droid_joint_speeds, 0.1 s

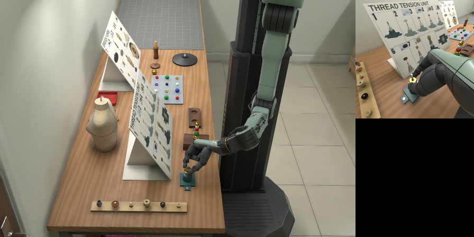R joints 23 -5 115 -53 -99 126, 363 -335 69, 33 -56 -77, -86 -50 0, 7, tips 20 38 148, 21 75 150, 9 54 76, -13 51 67. Torso joints 649. Base. Camera 1485 -431 1163, -79 3 -61, 3 100 2

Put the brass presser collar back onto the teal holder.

[0.00, 0.00, 0.00, 0.00, 0.00, 0.00, 0.93, 0.009, -0.012, 0.001, 0.000, 0.022, 0.001, 0.000, 0.000, 0.000, 0.000, 0.000, 0.000, 0.000, 0.000, 0.000, 0.00]
